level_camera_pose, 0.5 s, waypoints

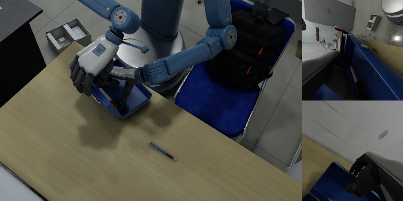R -148 968 586, -19 96 -20, -67 -28 -69, 40, tips 21 36 177, 30 97 178, 6 98 178, -18 98 173, -39 100 155. L -106 1151 656, -50 75 -44, 65 -1 -76, 92, tips 23 11 176, 22 -141 178, 9 -64 89, -14 -61 80, -31 -59 73. Camera 1177, 6 87 48, 100 -7 0
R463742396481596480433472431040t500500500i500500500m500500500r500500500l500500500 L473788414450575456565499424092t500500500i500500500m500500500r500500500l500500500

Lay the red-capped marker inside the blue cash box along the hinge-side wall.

R463742396481596479434472430040 L473787414450574456566499425097t500504499i500496499r499500500l501500500
